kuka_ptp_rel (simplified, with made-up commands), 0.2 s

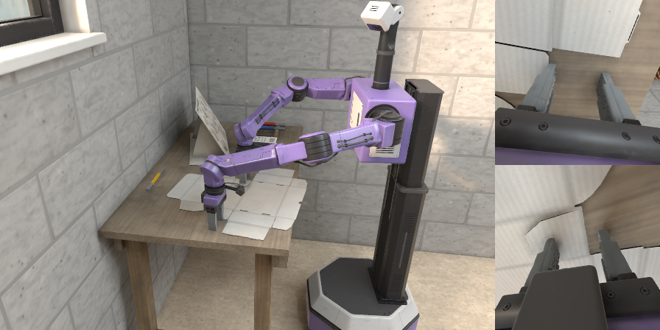R joints 95 -2 60 57 -45 -80 90, 564 32 21, 0 1 -100, -23 -97 -1, 54. L joints 90 35 65 47 -48 -85 21, 641 368 12, 0 0 -100, 22 97 0, 54. Torso joints 716. Base. Camera 451 1560 801, 6 -90 -43, -100 -7 0

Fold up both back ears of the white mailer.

R: GRIP(55.0)
L: PTP_REL {A1 1.35, A2 0.50, A3 -0.28, A4 1.24, A5 0.41, A6 -0.96, A7 0.98}
L: GRIP(55.0)
